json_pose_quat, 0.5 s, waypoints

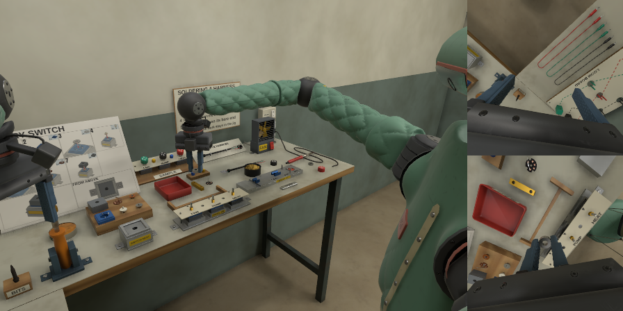R 733 -260 133, 0 0 -100, -99 -14 0, 22. L 754 313 262, 0 0 -100, 0 100 0, 110. Base. Camera 324 563 535, 30 -88 -37, -95 -31 -1
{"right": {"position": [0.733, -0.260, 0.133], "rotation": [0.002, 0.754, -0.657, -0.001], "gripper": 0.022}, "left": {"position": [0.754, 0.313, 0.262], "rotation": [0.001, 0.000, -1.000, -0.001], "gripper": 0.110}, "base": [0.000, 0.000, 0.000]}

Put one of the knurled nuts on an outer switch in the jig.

{"right": {"position": [0.718, -0.204, 0.136], "rotation": [-0.002, 0.969, -0.245, -0.001], "gripper": 0.000}}
